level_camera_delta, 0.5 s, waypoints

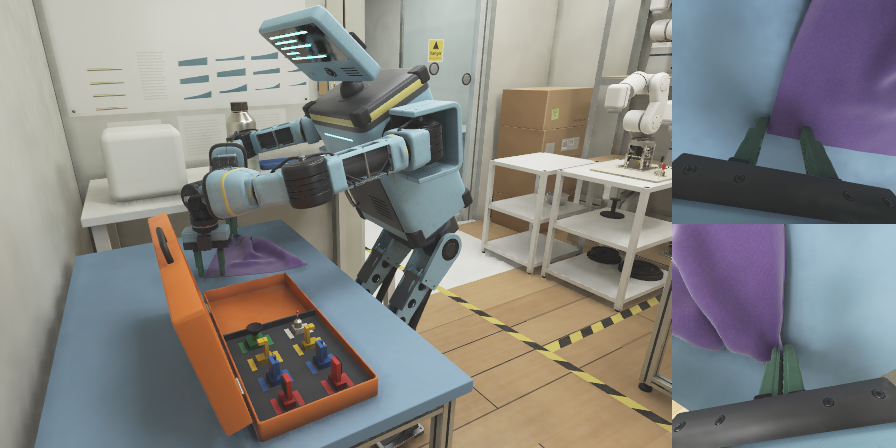R -336 463 1214, -1 100 0, -100 -1 -4, 2. L -339 479 980, 0 100 0, 99 0 11, 43. Base. Camera 1293, -1 34 94, 100 3 0

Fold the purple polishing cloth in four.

R500500500500500500503 L506504500499500501479 B500500500
